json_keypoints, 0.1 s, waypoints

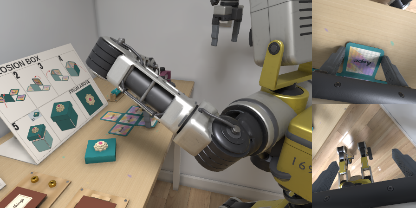R 358 -187 292, 0 0 -100, 0 -100 0, 110. L 443 97 17, -7 -5 -100, -57 82 0, 74. Base. Camera -167 557 462, 70 -55 -45, -62 -78 0
{"right": {"points": [358.1, -187.3, 411.8, 358.2, -122.2, 291.8, 358.2, -252.2, 291.7]}, "left": {"points": [451.8, 102.8, 136.1, 416.0, 135.6, 16.6, 469.9, 58.0, 16.5]}, "base": [0.0, 0.0, 0.000]}

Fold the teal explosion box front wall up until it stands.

{"right": {"points": [358.2, -187.3, 412.3, 358.3, -122.2, 292.3, 358.3, -252.2, 292.2]}, "left": {"points": [489.7, 129.7, 144.2, 422.3, 137.4, 35.6, 473.4, 63.9, 35.6]}, "base": [-0.6, -0.1, 0.000]}
